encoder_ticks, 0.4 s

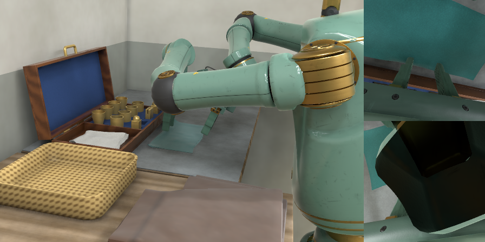R joints 114 26 -108 135 -144 94 -104, 421 -71 38, 36 5 -93, 15 -99 0, 43. L joints 89 0 -76 78 108 -122 -55, 538 -56 33, 11 0 -99, -16 99 -1, 41. Torso joints 200. Base. Camera 64 1033 411, 35 -89 -29, -92 -38 5
3342,2347,817,3579,408,3120,862,43,3064,2044,1185,2937,3273,657,1427,41,200,0,0,2048

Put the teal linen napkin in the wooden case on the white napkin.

3337,2346,814,3569,405,3113,859,43,3058,2045,1185,2934,3264,662,1419,41,200,0,0,2048
